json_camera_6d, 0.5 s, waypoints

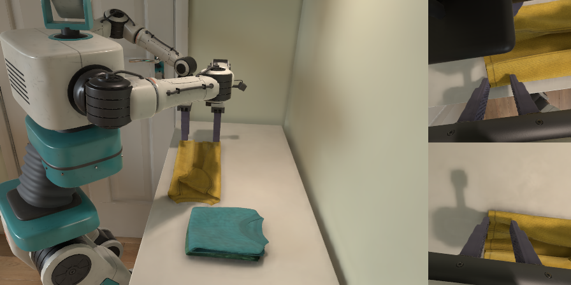R 9 -26 1324, -5 89 45, -2 45 -89, 42. L -109 -32 1323, -4 89 45, -2 45 -89, 42. Base. Camera 630, 5 -89 -45
{"right": {"position": [0.009, -0.026, 1.324], "rotation": [0.999, 0.051, 0.000, -0.023, 0.452, -0.892], "gripper": 0.042}, "left": {"position": [-0.109, -0.032, 1.323], "rotation": [0.999, 0.049, 0.000, -0.022, 0.447, -0.894], "gripper": 0.042}, "base": [0.000, 0.000, 0.000]}

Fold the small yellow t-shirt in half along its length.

{"right": {"position": [0.008, 0.003, 1.339], "rotation": [0.999, 0.051, 0.000, -0.023, 0.452, -0.891], "gripper": 0.042}, "left": {"position": [-0.113, -0.001, 1.336], "rotation": [0.999, 0.042, 0.006, -0.014, 0.457, -0.889], "gripper": 0.042}, "base": [0.000, 0.000, 0.000]}
